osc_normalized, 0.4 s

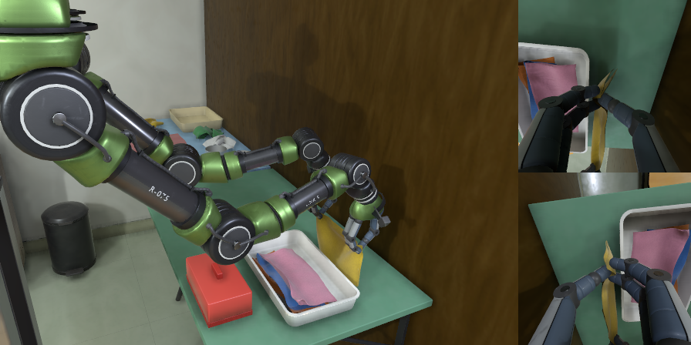R 738 -109 937, -1 0 -100, -100 0 1, 0, tips 0 1 143, 12 15 144, -12 12 146. L 738 85 937, -1 0 -100, 100 -1 -1, 0, tips 0 -1 143, 12 -15 144, -12 -11 147. Base. Camera 129 -802 1523, 38 84 -40, 92 -40 3

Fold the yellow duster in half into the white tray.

[-0.155, -0.017, -0.036, 0.000, 0.000, 0.000, 1.00, 0.000, 0.000, 0.000, 0.000, 0.000, 0.000, 0.000, 0.000, 0.000, -0.156, -0.016, -0.036, 0.000, -0.001, 0.007, 1.00, 0.000, 0.000, 0.000, 0.000, 0.000, 0.000, 0.000, 0.000, 0.000, 0.000, 0.000, 0.000]
